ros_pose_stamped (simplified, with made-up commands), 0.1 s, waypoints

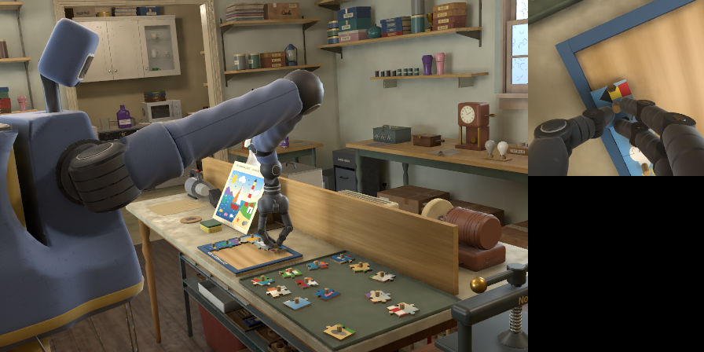R 776 61 47, -1 1 -100, -81 59 1, 2, tips 0 -13 176, 15 13 179, -15 8 177. Base. Camera -372 -1386 656, 60 78 -20, 78 -62 -8
pose: {position: {x: 0.7761, y: 0.0615, z: 0.0471}, orientation: {x: 0.455, y: -0.890, z: -0.007, w: 0.002}}
gripper: {position: 0.0016}
thumb: {thumb_x: 0.0000, thumb_y: -0.0133, thumb_z: 0.1764}
index: {index_x: 0.0152, index_y: 0.0134, index_z: 0.1785}
middle: {middle_x: -0.0152, middle_y: 0.0082, middle_z: 0.1768}
base: {forward: 0.0000, left: 0.0000, turn_left: 0.000}

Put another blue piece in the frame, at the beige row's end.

pose: {position: {x: 0.7767, y: 0.0613, z: 0.0413}, orientation: {x: 0.455, y: -0.890, z: -0.007, w: 0.002}}
gripper: {position: 0.0000}
thumb: {thumb_x: 0.0000, thumb_y: -0.0103, thumb_z: 0.1755}
index: {index_x: 0.0152, index_y: 0.0079, index_z: 0.1762}
middle: {middle_x: -0.0152, middle_y: 0.0078, middle_z: 0.1769}
